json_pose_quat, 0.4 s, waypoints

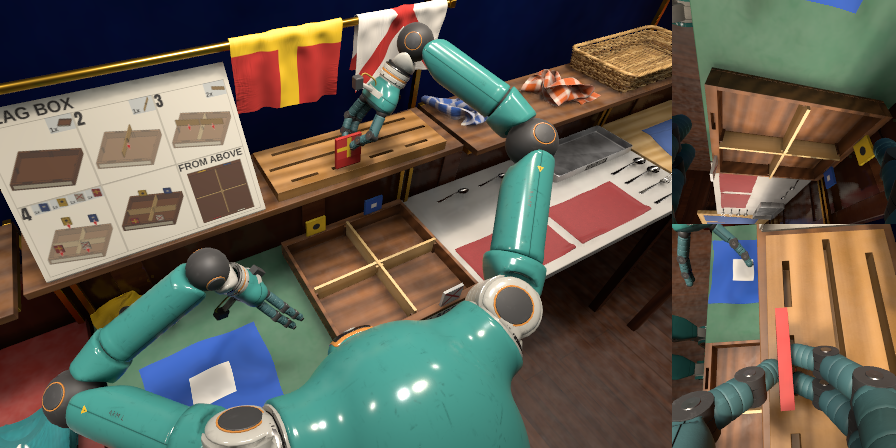R 504 -192 1252, 2 56 -83, 100 -3 1, 2, tips 0 -9 145, 12 10 146, -12 9 146. L 361 76 1024, 15 -49 -86, 98 21 5, 126, tips 0 75 145, 12 -74 147, -12 -74 147. Base. Camera -167 224 1795, 61 -34 -71, -48 -88 2
{"right": {"position": [0.504, -0.192, 1.252], "rotation": [0.201, -0.685, -0.668, -0.211], "gripper": 0.002, "thumb": [0.000, -0.009, 0.145], "index": [0.012, 0.010, 0.146], "middle": [-0.012, 0.009, 0.146]}, "left": {"position": [0.361, 0.076, 1.024], "rotation": [0.220, 0.611, 0.746, -0.148], "gripper": 0.126, "thumb": [0.000, 0.075, 0.145], "index": [0.012, -0.074, 0.147], "middle": [-0.012, -0.074, 0.147]}, "base": [0.000, 0.000, 0.000]}

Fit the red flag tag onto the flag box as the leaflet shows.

{"right": {"position": [0.442, -0.220, 1.256], "rotation": [0.179, -0.675, -0.677, -0.231], "gripper": 0.000, "thumb": [0.000, 0.016, 0.129], "index": [0.012, -0.011, 0.136], "middle": [-0.012, -0.011, 0.136]}, "left": {"position": [0.360, 0.076, 1.024]}}
